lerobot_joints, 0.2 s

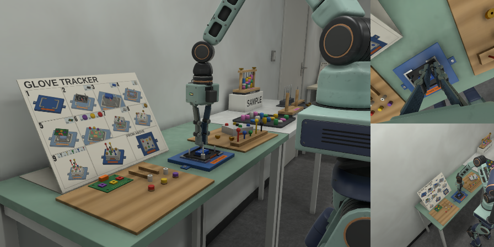R joints 29 38 26 119 -33 30 39, 449 -48 876, 1 0 -100, -28 -96 0, 12. Torso joints 404. Base. Camera -53 812 1147, 54 -82 -22, -83 -55 1
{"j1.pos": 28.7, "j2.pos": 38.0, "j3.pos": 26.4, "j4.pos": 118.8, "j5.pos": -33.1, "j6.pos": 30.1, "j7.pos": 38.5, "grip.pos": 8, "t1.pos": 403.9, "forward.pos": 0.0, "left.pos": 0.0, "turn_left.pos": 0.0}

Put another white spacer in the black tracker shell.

{"j1.pos": 28.2, "j2.pos": 38.5, "j3.pos": 25.7, "j4.pos": 118.8, "j5.pos": -33.6, "j6.pos": 29.4, "j7.pos": 39.0, "grip.pos": 0, "t1.pos": 403.9, "forward.pos": 0.0, "left.pos": -0.1, "turn_left.pos": 0.0}
